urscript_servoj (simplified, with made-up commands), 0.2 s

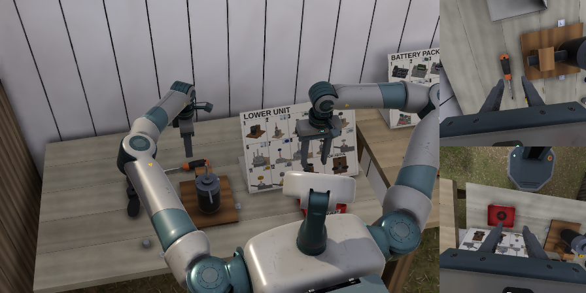R joints 112 46 -88 125 -67 95 -93, 457 -197 1106, 0 1 -100, 9 100 1, 54. L joints 101 18 -108 60 -74 82 -57, 767 147 970, 1 0 -100, -99 12 -1, 47. Torso joints 684. Camera -557 356 2287, 69 -17 -70, -27 -96 -3
right: servoj([1.9516, 0.7951, -1.5276, 2.1876, -1.1763, 1.6635, -1.6313])
right: rq_move(148)
left: servoj([1.7542, 0.3063, -1.8797, 1.0473, -1.2974, 1.4343, -0.9977])
left: rq_move(161)
set_torso([0.684])

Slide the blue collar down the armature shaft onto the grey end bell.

left: servoj([1.8542, 0.3726, -1.8552, 1.1720, -1.2650, 1.5055, -0.9327])
left: rq_move(169)
